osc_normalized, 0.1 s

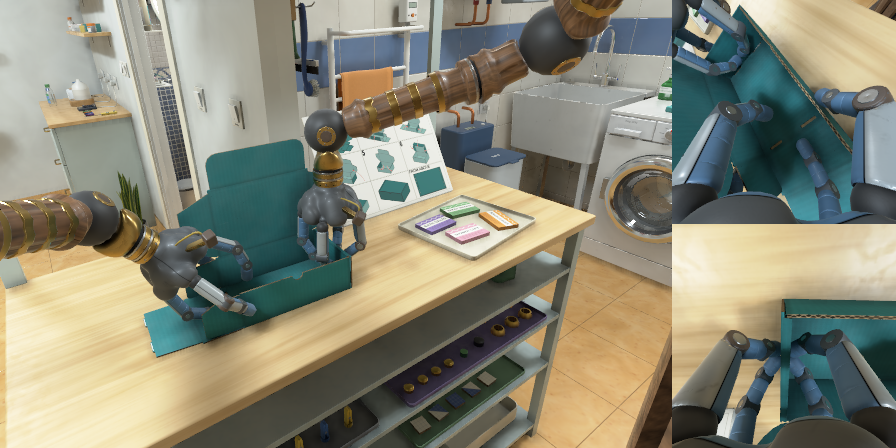R 614 -106 888, 0 1 -100, 74 67 0, 11, tips 0 -15 172, 17 1 169, 1 15 171, -14 -2 172. L 619 117 907, -2 -68 -73, -100 4 -1, 145, tips 0 70 178, 35 0 179, 2 -95 182, -43 -1 179. Base. Camera -68 329 1377, 75 -49 -44, -57 -82 -4

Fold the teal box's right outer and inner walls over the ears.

[0.004, 0.004, -0.012, 0.000, 0.000, 0.000, 1.00, 0.000, 0.000, 0.000, 0.000, 0.000, 0.000, 0.000, 0.000, 0.000, 0.000, 0.000, 0.000, 0.000, 0.000, 0.000, 0.000, 0.000, 0.000, -0.34, 0.000, 0.000, 0.000, 0.000, 0.000, 0.000, 0.000, 0.000, 0.000, 0.000, 0.000, 0.000, 0.000, 0.000, 0.000]
